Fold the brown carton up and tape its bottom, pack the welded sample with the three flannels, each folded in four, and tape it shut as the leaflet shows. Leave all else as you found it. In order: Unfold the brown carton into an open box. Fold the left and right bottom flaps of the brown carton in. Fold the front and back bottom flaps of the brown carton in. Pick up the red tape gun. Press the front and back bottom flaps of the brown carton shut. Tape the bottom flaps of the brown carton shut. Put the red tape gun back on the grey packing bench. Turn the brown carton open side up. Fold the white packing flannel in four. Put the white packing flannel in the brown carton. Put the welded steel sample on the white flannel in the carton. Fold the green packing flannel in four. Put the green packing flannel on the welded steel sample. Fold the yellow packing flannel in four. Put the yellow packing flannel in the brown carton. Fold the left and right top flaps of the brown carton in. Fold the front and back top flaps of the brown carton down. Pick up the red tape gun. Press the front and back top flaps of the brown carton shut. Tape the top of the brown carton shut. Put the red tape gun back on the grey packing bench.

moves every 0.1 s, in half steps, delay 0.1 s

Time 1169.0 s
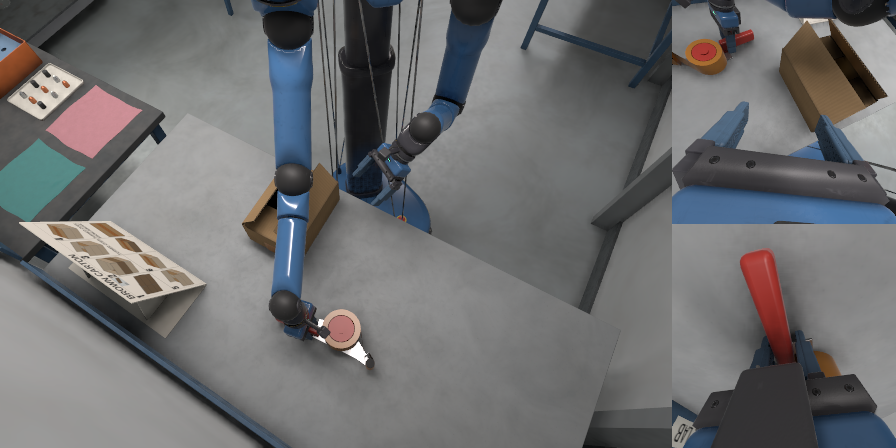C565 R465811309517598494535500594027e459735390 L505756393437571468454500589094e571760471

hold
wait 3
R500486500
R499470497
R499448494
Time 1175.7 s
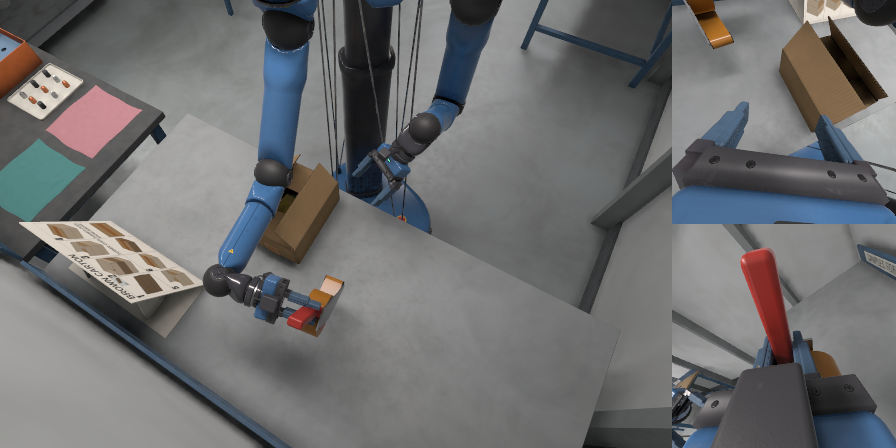C565 R476739303594516470466550420026e445739397 L505756393437571468454500589094e571760471

hold
hold
hold
B497496499
B493489496
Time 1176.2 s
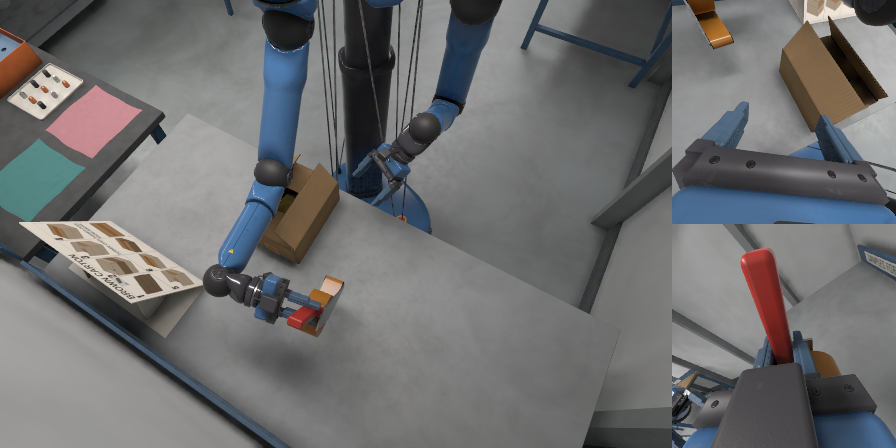C565 R476739303594515470466549420026e445739397 L505756393437571468454500589094e571760471

B489481493
B485475490
B480469487
B478465486
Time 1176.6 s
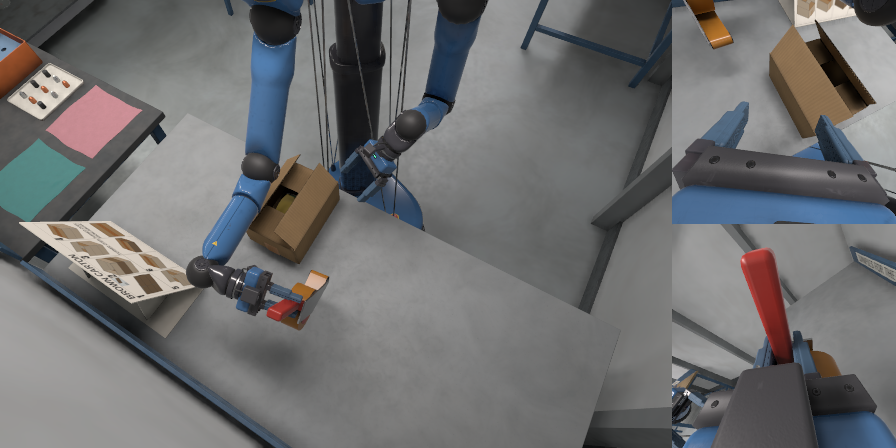C565 R462739309593516468464549421026e435739402 L493756397436570469456499590094e563760473

L498498503 B477463485
B476463485
B477464485
B479466486
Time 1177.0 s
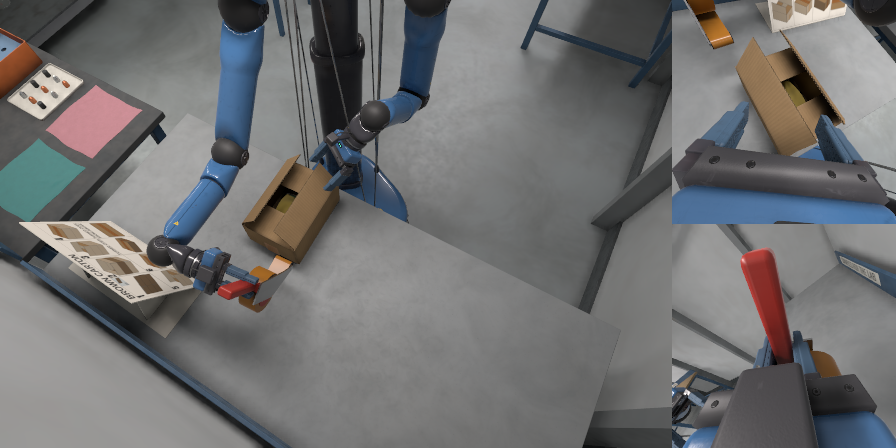C565 R436739320592515463461549422026e414739414 L471756407435571472460500592094e545760479

B481470488
B484475490
B489482492
B493489495
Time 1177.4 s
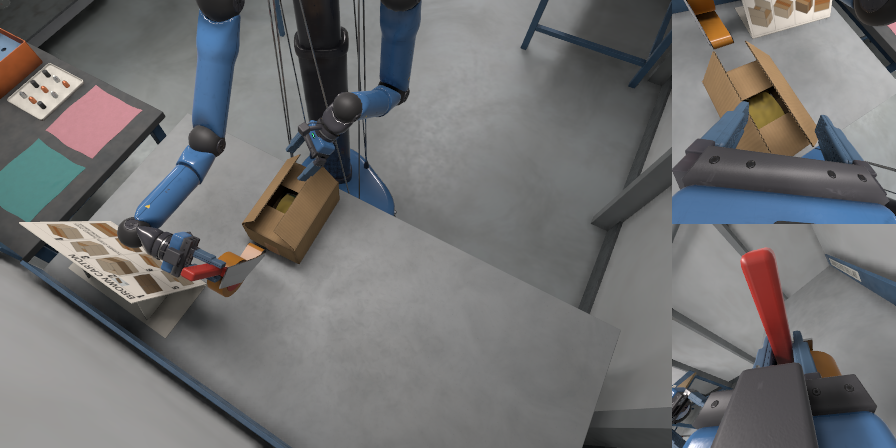C565 R416739330590515460458549424026e397739425 L455756415434571474464500593094e531760485

hold
hold
hold
hold
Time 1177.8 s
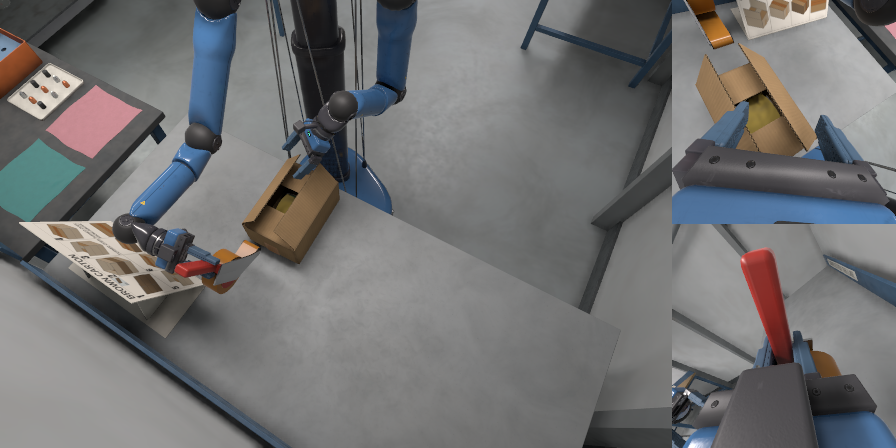C565 R415739330590515459457549424026e394739427 L453756416434571475464500593094e528760486

hold
hold
hold
hold
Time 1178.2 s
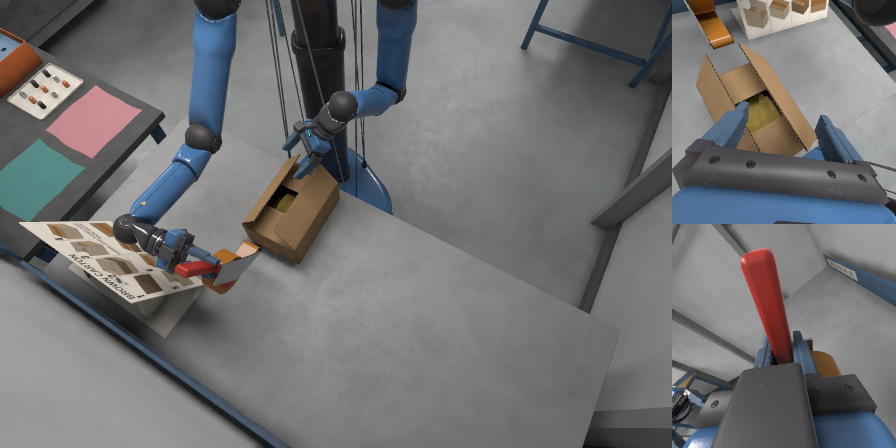C565 R414739331590515459458549424026e394739427 L453756416434571475464500593094e528760486

hold
R504512500504500498500 L504502500
R504528500507500497500 L504508500500498500500
R504542500508500495500 L504512500500496500500
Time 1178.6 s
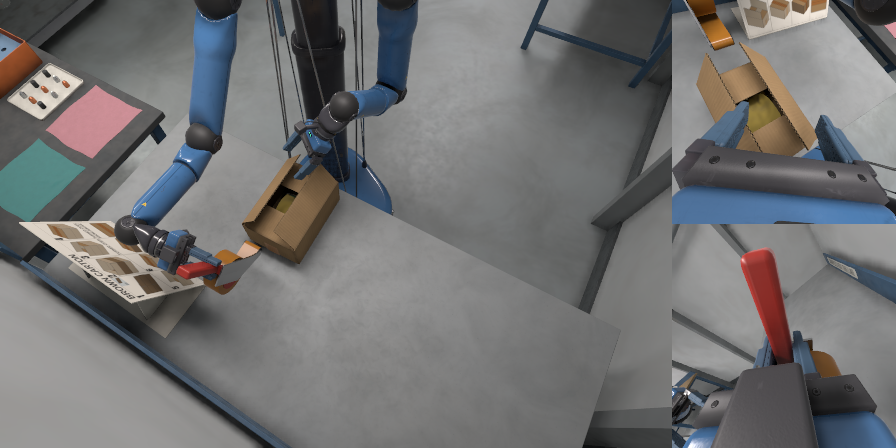C565 R415741330590515460458551425026e394739427 L454756416434571475464500593094e528760486

R506550499510498495500 L504514500
R507556500510498495500 L506514499500496500500
R507556500510500495500 L508514498
R506556501510500495500 L507516500500496500500
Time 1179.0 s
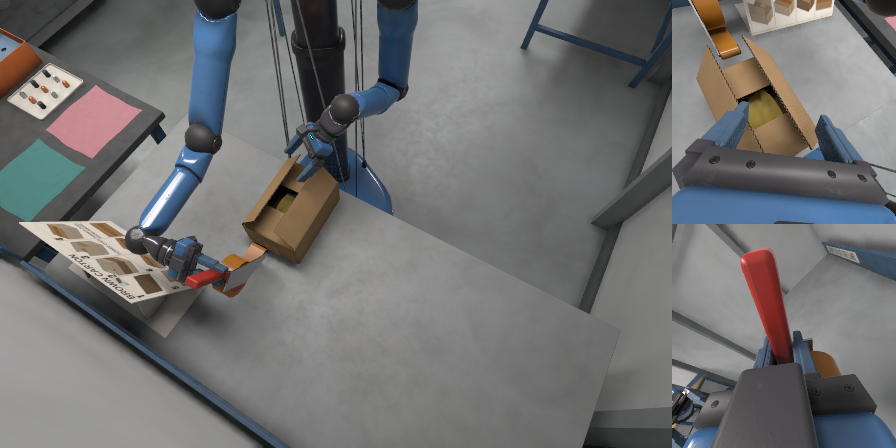C565 R416751330591514462461557428026e394738426 L454759416435571473462499592094e529760489

R505554503509500496500 L507514500
R504544505507500497500 L504510500498498499500
R501532506507500497500 L504508500500498500500
R501516503 L502506501500498500500
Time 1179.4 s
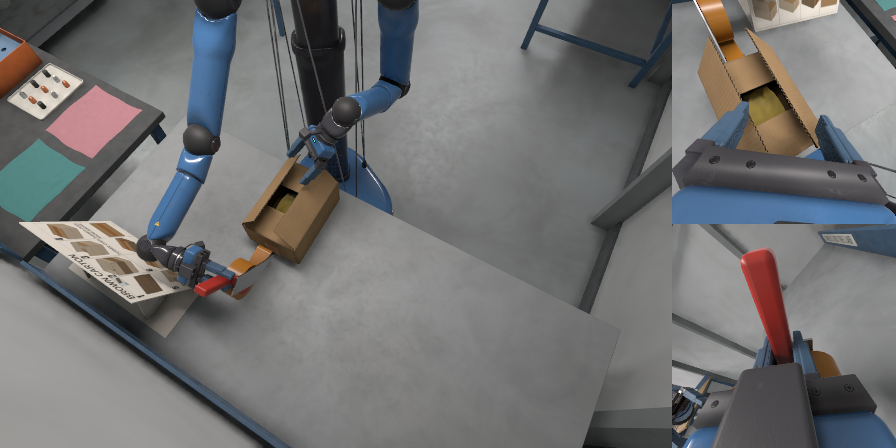C565 R417764330592514462463562431026e394736424 L456762415435571471460500591094e531759491

hold
hold
hold
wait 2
L501498503
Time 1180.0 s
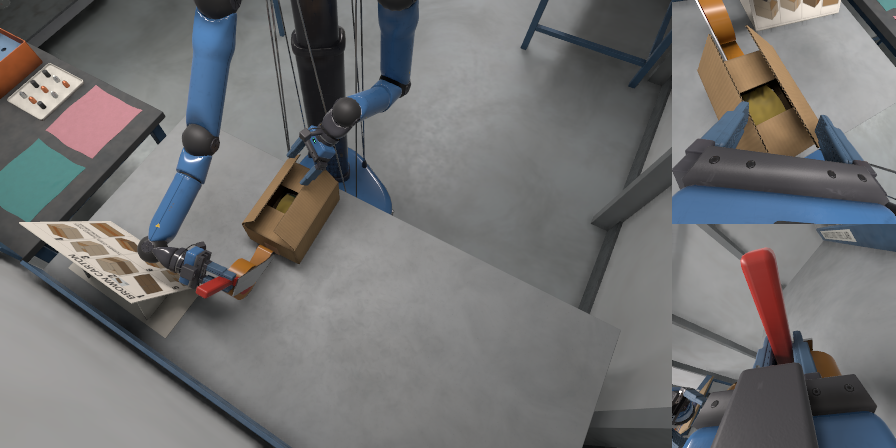C565 R417766331592514463463564433026e393736423 L456763415436571471459500591094e531759492

R499496502
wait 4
L500504500
L500508500
L501510503
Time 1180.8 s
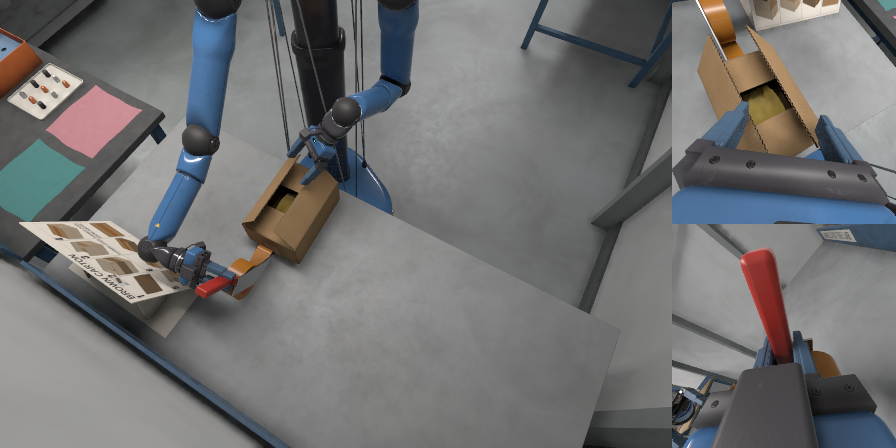C565 R417766331592514463463564433026e393736423 L456764415436571471459500591094e532759492

L501510503
L502510501
L502510501
L499510502
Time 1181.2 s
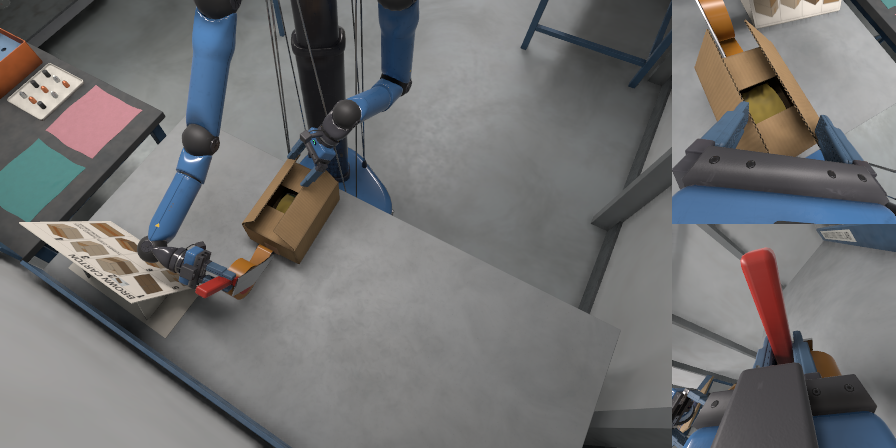C565 R417766331592514463463564433026e393736423 L456766415436571471459500591094e532759493

L499512502
L502512501
L502512501
L500512500
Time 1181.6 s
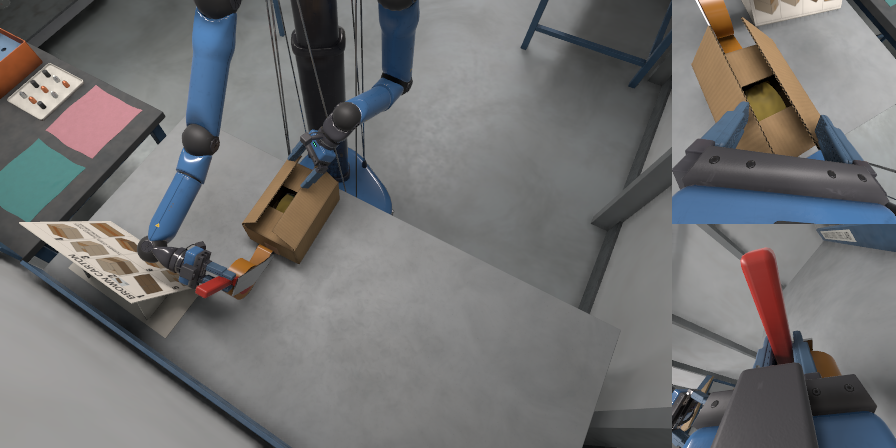C565 R417766331592514463463564433026e393736423 L456768415436571471459500591094e533759495

L499512502
L499512502
L500514500500502500500
L500512500
